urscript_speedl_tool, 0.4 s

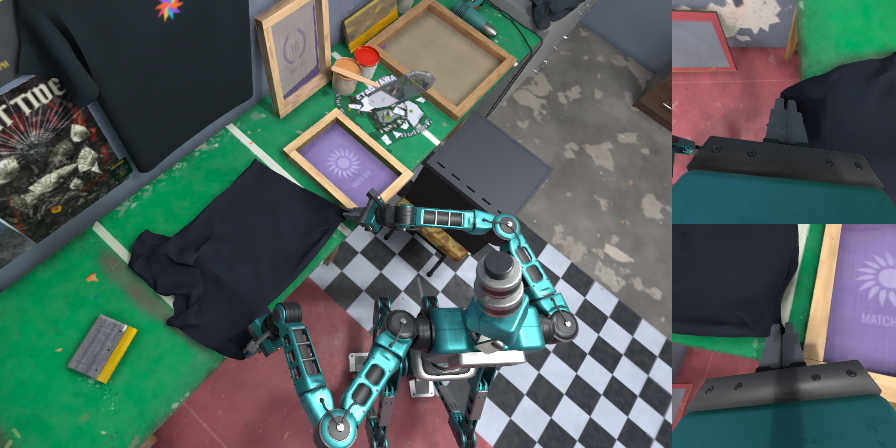R 214 1253 593, -68 67 30, 40 0 92, 6. L -69 1269 159, -46 83 -33, -59 0 81, 4. Camera 1319, 12 91 40, 99 -14 0

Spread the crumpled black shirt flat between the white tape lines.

speedl(in_tool([0.000, 0.000, 0.000, 0.00, 0.00, 0.00]), a=5) # right
rq_move(242) # right
speedl(in_tool([-0.036, -0.012, 0.051, 0.02, 0.00, -0.03]), a=5) # left
rq_move(152) # left
